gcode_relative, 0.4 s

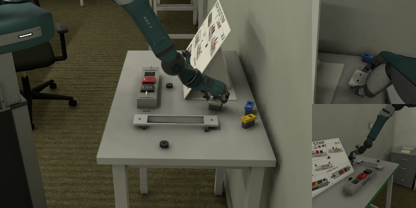R 317 667 892, -27 46 -84, 86 51 0, 25, tips 15 18 124, 15 73 125, 6 44 71. Base. Camera 1156 -211 1536, -71 52 -48, 60 80 -2

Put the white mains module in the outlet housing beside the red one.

G91 G1 X-28.0 Y-45.6 Z27.5 A0.6 B0.0 C0.5 S10.4
M100 (thumb) 0.3 2.0 0.0
M100 (index) 1.0 -1.3 0.5
M100 (middle) 0.1 0.1 -3.7
